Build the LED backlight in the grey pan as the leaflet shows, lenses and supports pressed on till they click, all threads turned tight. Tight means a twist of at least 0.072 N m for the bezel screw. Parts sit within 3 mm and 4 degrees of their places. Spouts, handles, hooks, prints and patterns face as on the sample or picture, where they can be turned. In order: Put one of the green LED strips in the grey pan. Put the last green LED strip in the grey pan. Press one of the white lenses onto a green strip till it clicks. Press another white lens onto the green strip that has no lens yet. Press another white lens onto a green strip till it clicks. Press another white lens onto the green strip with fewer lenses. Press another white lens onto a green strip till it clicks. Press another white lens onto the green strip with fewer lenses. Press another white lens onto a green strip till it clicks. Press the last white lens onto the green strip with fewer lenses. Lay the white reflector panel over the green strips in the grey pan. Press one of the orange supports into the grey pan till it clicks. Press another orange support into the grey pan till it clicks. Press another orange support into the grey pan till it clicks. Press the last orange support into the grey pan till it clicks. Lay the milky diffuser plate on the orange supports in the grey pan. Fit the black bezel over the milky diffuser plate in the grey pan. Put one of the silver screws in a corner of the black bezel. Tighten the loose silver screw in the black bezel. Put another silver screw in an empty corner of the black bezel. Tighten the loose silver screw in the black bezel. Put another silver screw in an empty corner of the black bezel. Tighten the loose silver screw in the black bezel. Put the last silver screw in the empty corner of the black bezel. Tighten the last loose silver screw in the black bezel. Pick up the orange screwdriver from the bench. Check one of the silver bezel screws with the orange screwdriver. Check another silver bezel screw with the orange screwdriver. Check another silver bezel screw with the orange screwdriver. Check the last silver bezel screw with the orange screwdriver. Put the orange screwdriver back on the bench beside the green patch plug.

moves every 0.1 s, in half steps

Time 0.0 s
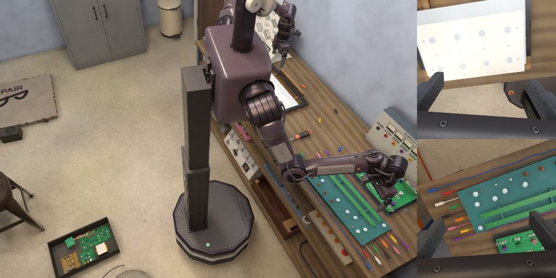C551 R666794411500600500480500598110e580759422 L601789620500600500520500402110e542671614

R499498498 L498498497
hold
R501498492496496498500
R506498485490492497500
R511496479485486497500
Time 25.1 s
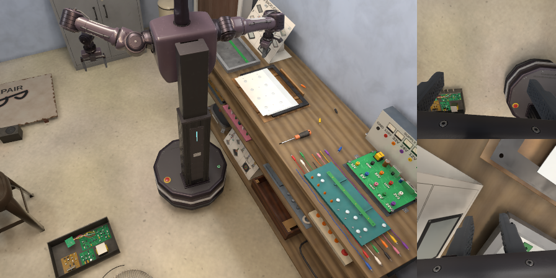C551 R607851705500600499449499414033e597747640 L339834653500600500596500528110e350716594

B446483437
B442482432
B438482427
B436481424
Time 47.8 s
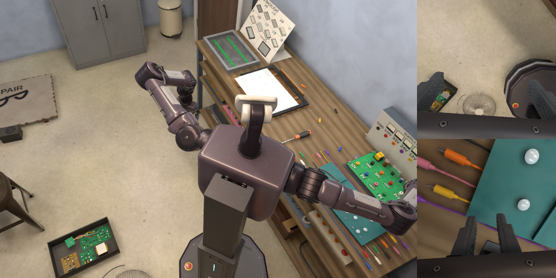C551 R709854411500600500419500558026e658751369 L476834550500600500590500455110e445716500

R497498500
hold
R491496502
R479492506
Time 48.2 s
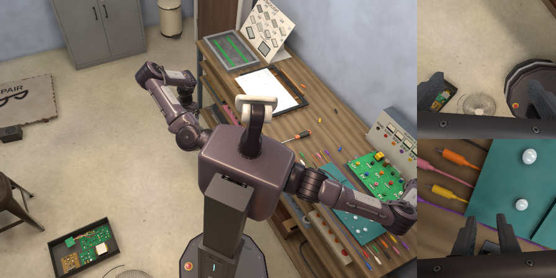C551 R708853411500600500419500558026e658751369 L476834550500600500589500455110e445716500

R464492512500498500500
R447496520
R445500524
R458502517
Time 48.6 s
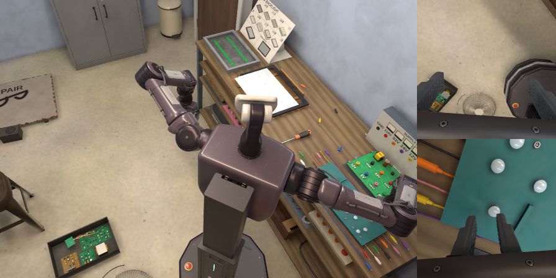C551 R698853416500600500418500557026e657748366 L476834550500600500590500455110e445716500

R476504508
hold
hold
hold
hold
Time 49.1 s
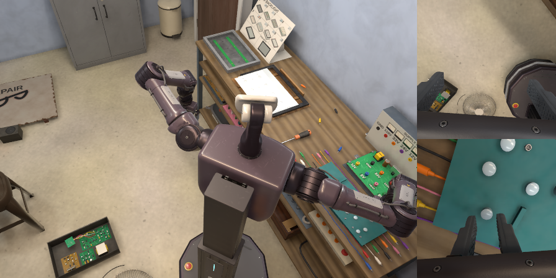C551 R697854417500600500418500557026e657748366 L476834550500600500589500455110e445716500

hold
hold
R498498501
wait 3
R499514498
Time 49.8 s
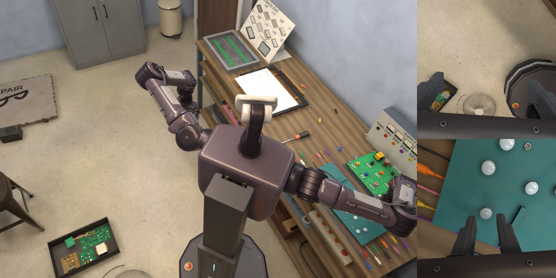C551 R697854417500600500418500557026e657748366 L476834550500600500589500455110e445716500

R500528497
R499530496
R498524497
R499514498
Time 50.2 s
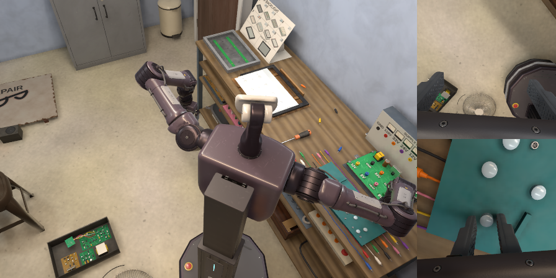C551 R697860417500600500418500557026e657751367 L476834550500600500590500455110e445716500

hold
hold
R499498498500500497482
hold
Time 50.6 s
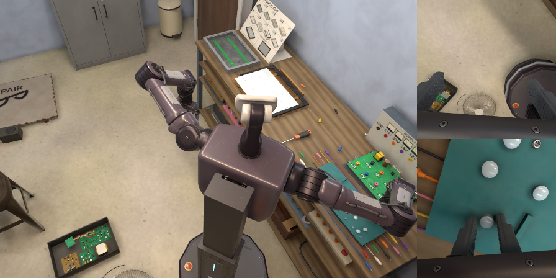C551 R697861417500600500418500557026e657752367 L476834550500600500589500455110e445716500

R498498497500500500500
hold
hold
hold
R497496500
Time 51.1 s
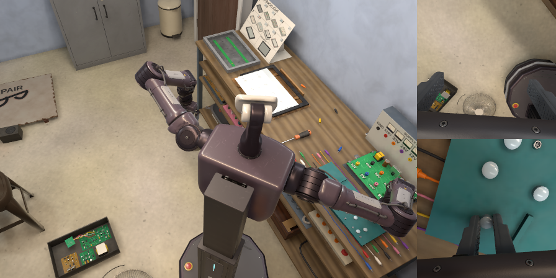C551 R697860417500600500418500557017e657752367 L476834550500600500590500455110e445716500

R497482500
R496468498
R480458493
R457458490
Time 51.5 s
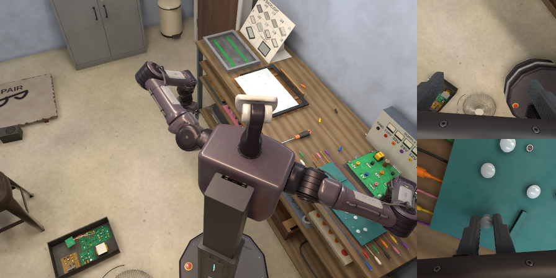C551 R695855417500600500418500557017e657747365 L476834550500600500590500455110e445716500

R441470485
R431486482
R441494485
R460496490
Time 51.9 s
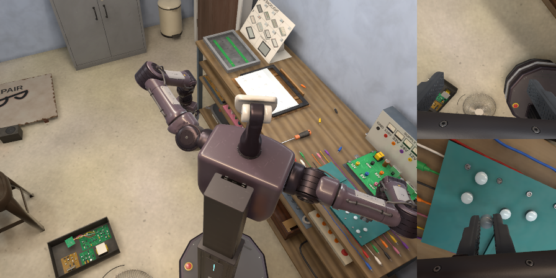C551 R682851414501600500418501557017e655736360 L476834550500600500590500455110e445717500

R480498493
hold
hold
hold
hold
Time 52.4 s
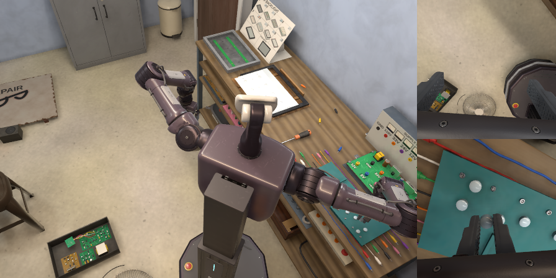C551 R680851413500600500418500557017e655735359 L476834550500600500589500455110e445716500

B502501502
B507502507
B512504512
B516506516
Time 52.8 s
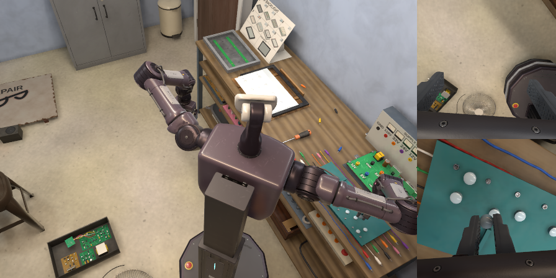C551 R680851418500600500417500556017e656735365 L474834551500600500590500457110e444717502

B521508520
B525510525
B529511530
B533513533
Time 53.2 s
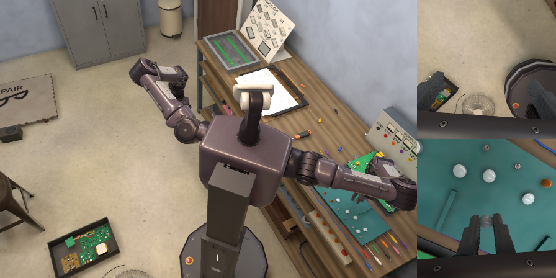C551 R679851441500600500413500549017e660735386 L464834559500600500593500464110e437717506

B536514537
B540516540
B543517544
B546518546
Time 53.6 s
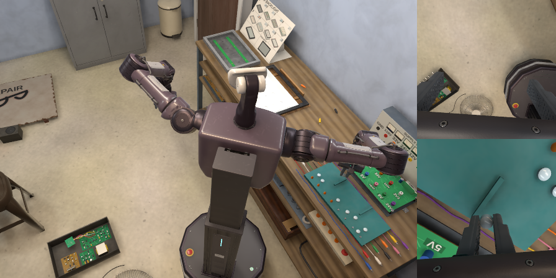C551 R674851478500600500408500538017e662735421 L446834568500600500597500476110e426717513

B548519549
B550521551
B552522553
B553522555
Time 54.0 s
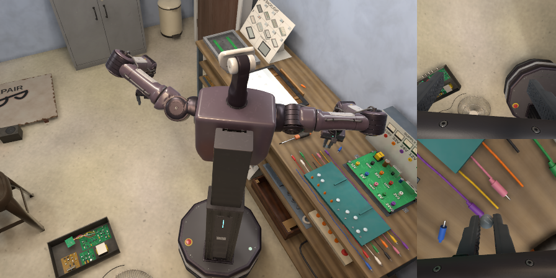C551 R662851524500600500403500523017e658735465 L422834577500600500600500491110e411717519

B555522556
B556523557
B556523557
B555523557
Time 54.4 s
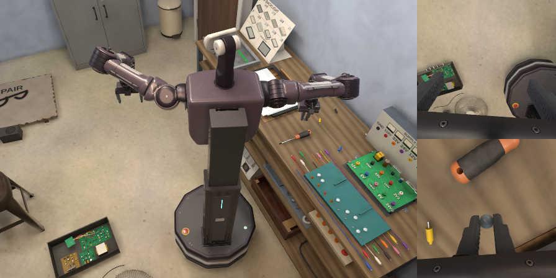C551 R639851572500600500400500506017e646735513 L394834582500600500600500509110e393717523

B555523556
B554523555
B554522555
B552521553
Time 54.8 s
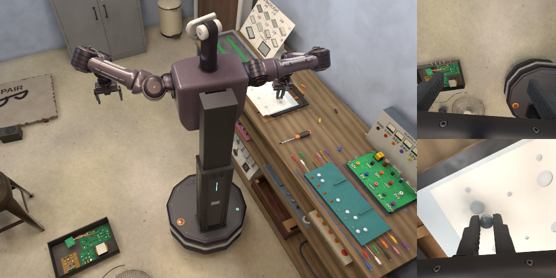C551 R609851614500600500401500489017e626735557 L366834582500600500597500526110e375716524

B550520551
B547519548
B545518546
B543517543
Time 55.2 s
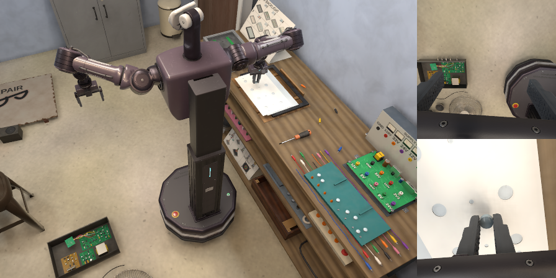C551 R577851647500600500403500474017e602735593 L341834579500600500592500540110e359716522

B540516540
B536514537
B532512533
B528511528
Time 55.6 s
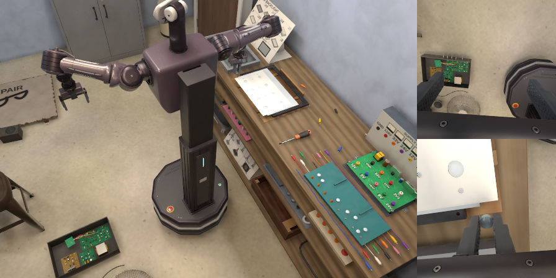C551 R549851668500600500407500463017e581735618 L323834573500600500586500550110e348716519

B523509524
B519507520
B515505516
B511504511
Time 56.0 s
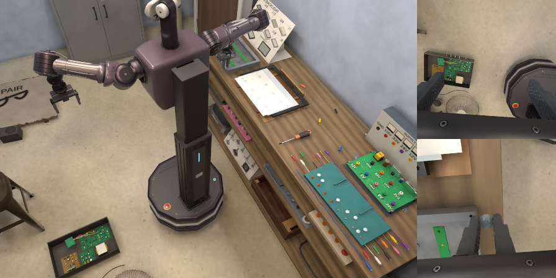C551 R534850678500600500410500457017e568735630 L314834569500600500583500556110e342716517

B506502506
hold
hold
R515500513500508500500
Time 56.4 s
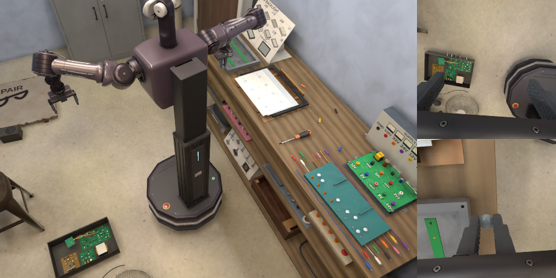C551 R531850680500600500410500456017e566735632 L312834568500600500582500557110e341716517

R528502534500516500500
R541504557500526500500
R554504570500534500500
R556504570500536500500
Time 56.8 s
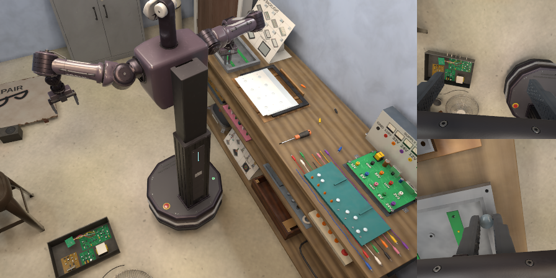C551 R540851691500600500403500474017e564740634 L312834569500600500582500557110e341717517

R550504562500534500500
R536510543500524500500
R524514525
R511508511502502499500
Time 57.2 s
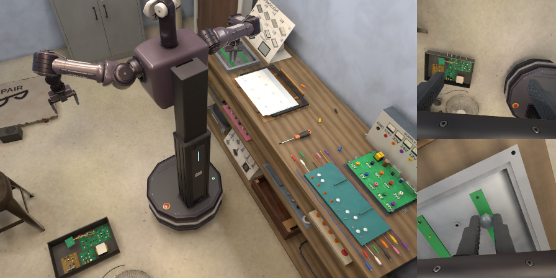C551 R548854701499600499400499491017e561749638 L312834569500600500582500557110e341716517

hold
hold
hold
R498516497
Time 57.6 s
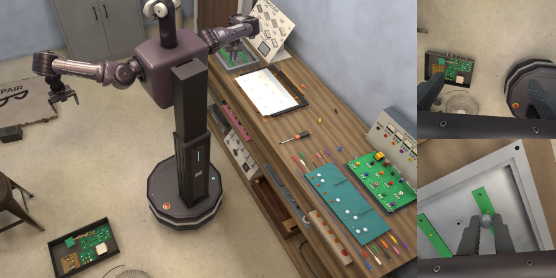C551 R549854702500600500400500491017e561750638 L312834569500600500582500557110e341716517

R498532497
R498530497
R499520498
R500514497
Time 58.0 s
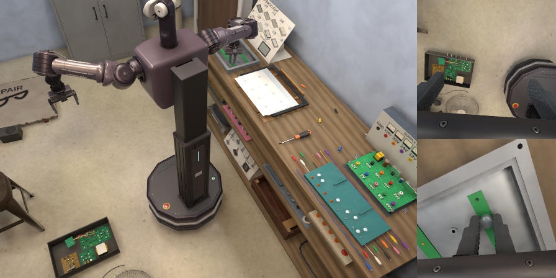C551 R548860702500600500400500491017e559754639 L312834569500600500582500557110e341716517

R500510497
R500510497
R500512497
R500514497
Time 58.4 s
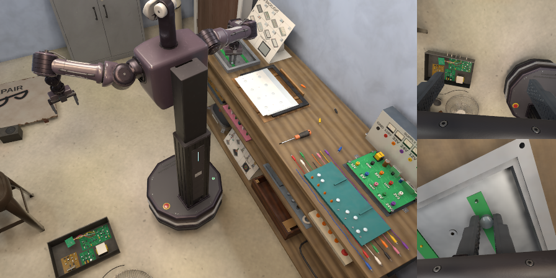C551 R548861702500600500400500491017e558755639 L312834568500600500582500557110e341716517

hold
hold
R500506497
R500500497500500500510
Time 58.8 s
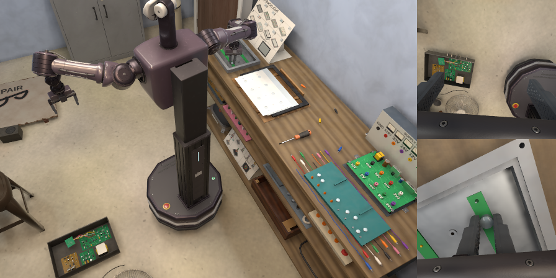C551 R548861702500600500400500491017e558755639 L312834568500600500582500557110e341717517

hold
R500498497
hold
R502494496
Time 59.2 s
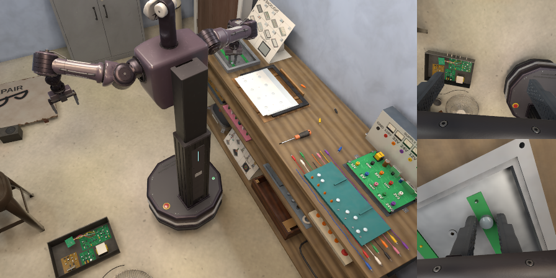C551 R548862702500600500400500491027e558755639 L312834569500600500582500557110e341717517

R502478496
R500460497
R500452497
R499456498
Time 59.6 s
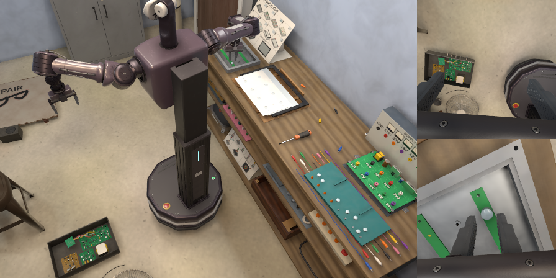C551 R548854702500600500400500492027e561750638 L312834569500600500582500557110e341716517

R500472497
hold
hold
hold
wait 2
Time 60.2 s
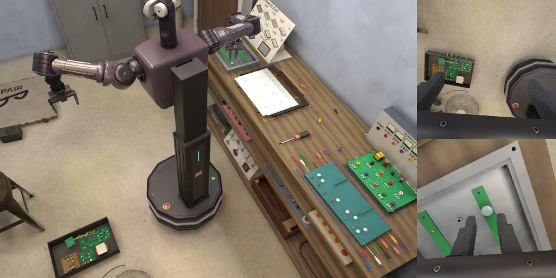C551 R548851702500600500400500492027e561748637 L312834569500600500582500557110e341716517

B499499497
B496497490
B492495482
B488493474
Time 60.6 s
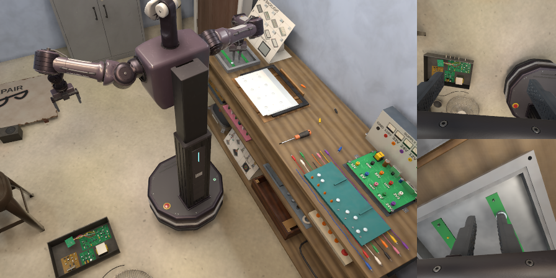C551 R556851698500600500400500495027e566748634 L316834574500600500585500553110e342716520

B484491467
B481489460
B478487454
B476485448
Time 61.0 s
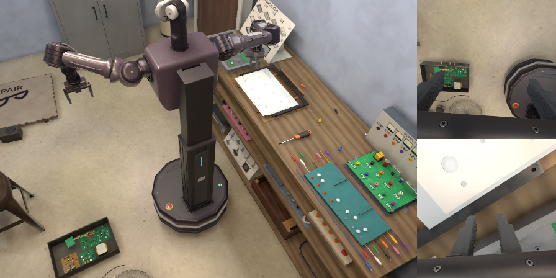C551 R585851680500600500400500508027e584748617 L330834588500600500591500542110e348716531

B473484443
B470484437
B468483432
B466481428
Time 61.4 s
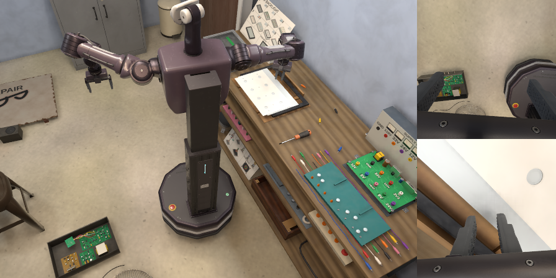C551 R624851647500600500404500528027e610748587 L356834607500600500597500523110e361716547

B465480426
B463480423
B462480420
B461479418
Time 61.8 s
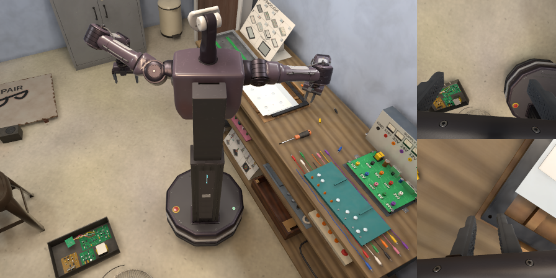C551 R657852605500600500412500547027e632748543 L386834622500600500600500502110e381716563

B461479418
B461479418
B461479418
B462479419
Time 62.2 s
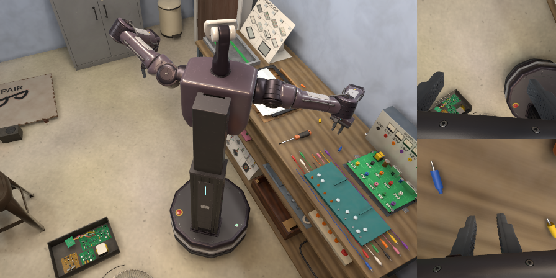C551 R686852537500600500429500570027e644748492 L431834630500600500597500474110e407716574

B463480422
B464480425
R496496501500500500500 B466481427
B468482431
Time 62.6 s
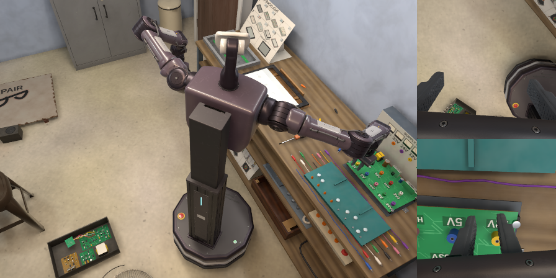C551 R694852479500600500447500585027e643748443 L468834627500600500588500452110e432717579

B470483435
B472484440
B474486446
B477487453
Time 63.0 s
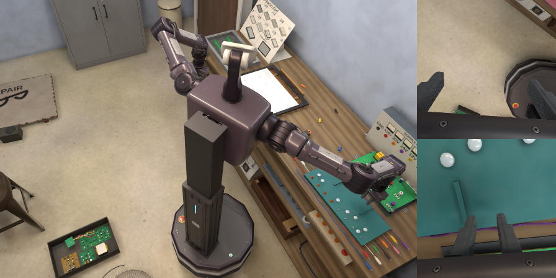C551 R692852438500600500461500592027e634748406 L492834621500600500579500439110e452717578

B481488459
B484490465
B487492471
B491494479
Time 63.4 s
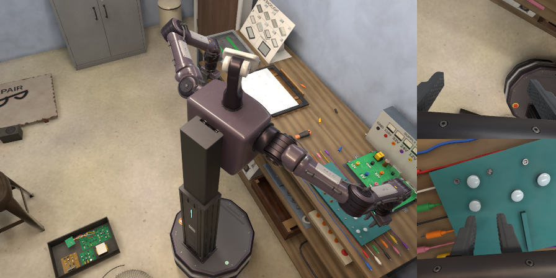C551 R686852408500600500472500596027e626748384 L510834613500600500571500430110e464717576

B494496487
B497499494
hold
hold
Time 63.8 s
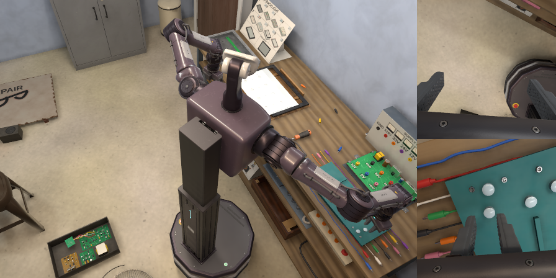C551 R685851404500600500474500597027e624748379 L512834612500600500570500429110e466717575

hold
hold
hold
R497512500
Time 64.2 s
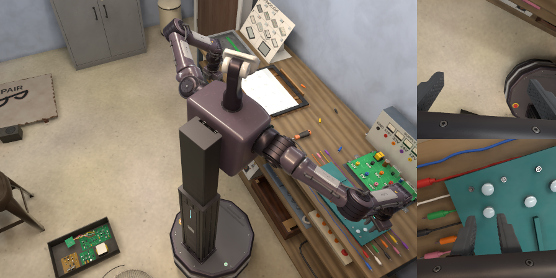C551 R685852404500600500474500597027e624748380 L512834612500600500570500429110e466716575

R500524503
R501530504
R500530503
R498526501
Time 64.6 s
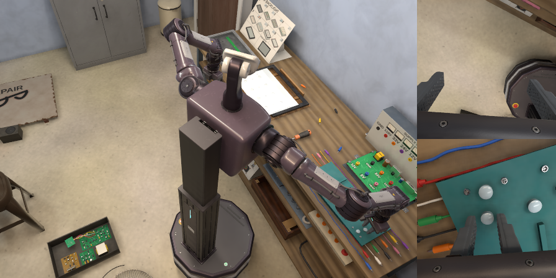C551 R686859405500600500474500597027e624753382 L512834612500600500570500429110e466717575

R497518500
R497508500
R497502500
hold
R497498500500500500482
hold
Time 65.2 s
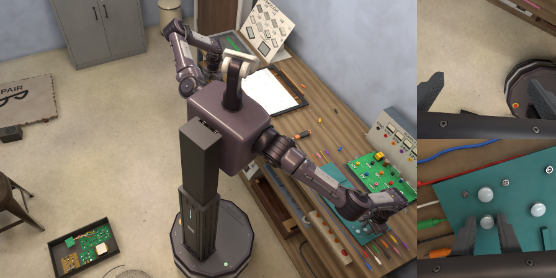C551 R686861405500600500474500597027e625755383 L512834612500600500570500429110e466716575

hold
hold
hold
hold
R499496498
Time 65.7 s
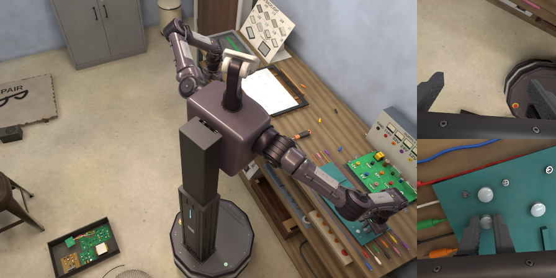C551 R686861405500600500474500597017e625755383 L512834612500600500570500429110e466716575

R499482498
R494468499
R477458503
R456456506
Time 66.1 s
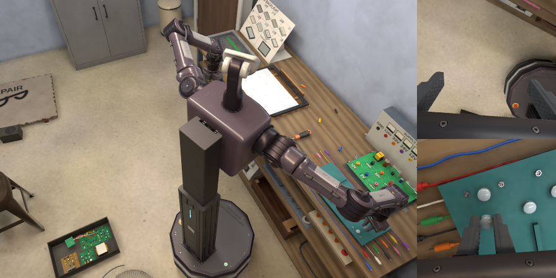C551 R683854405500600500474500597017e624750380 L512834612500600500570500429110e466716575

R439468509
R429486512
R437494510
R458496507
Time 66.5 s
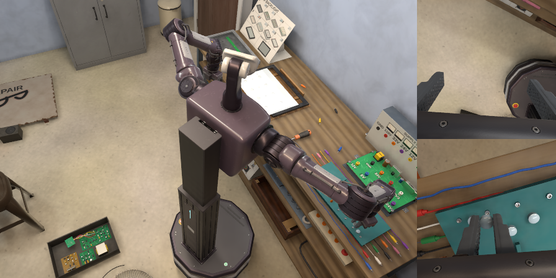C551 R670851408500600500474500597017e620737375 L512834612500600500570500429110e466717575

R478498501
hold
hold
hold
hold
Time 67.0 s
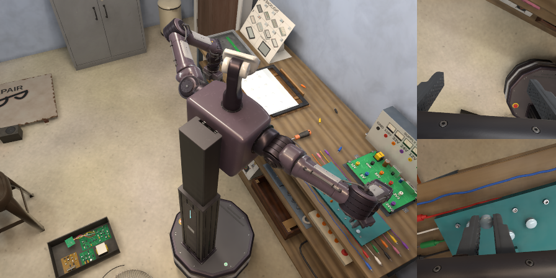C551 R668851408500600500474500597017e620735374 L512834612500600500570500429110e466716575

B501501502
B504502507
B508504515
B513507523
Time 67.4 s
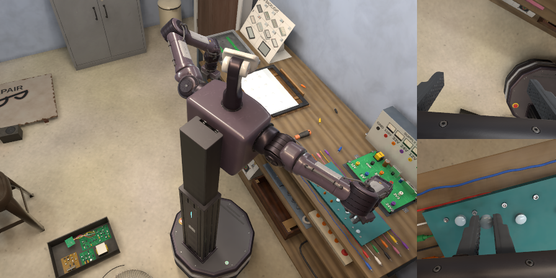C551 R670851413500600500472500596017e622735379 L509834613500600500572500430110e464716576

B518510531
B522513538
B525515545
B528517552
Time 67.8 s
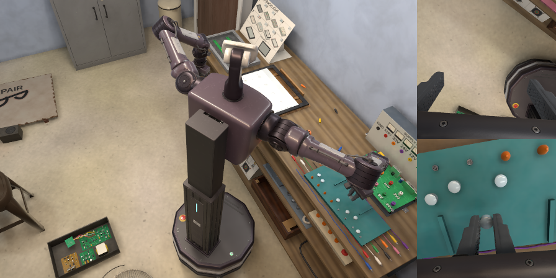C551 R676851441500600500461500592017e633735402 L494834623500600500579500439110e453717580

B531518558
B534520563
B537522568
B539524572
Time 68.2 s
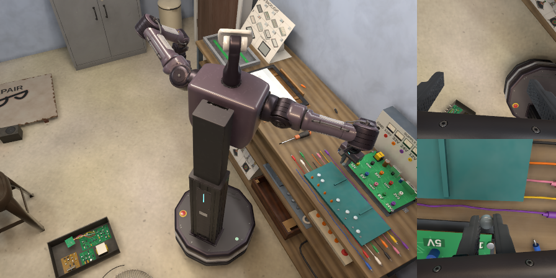C551 R679851497500600500442500581017e644735442 L461834633500600500591500458110e434717583

B541526575
B542527578
B543527580
B544527581
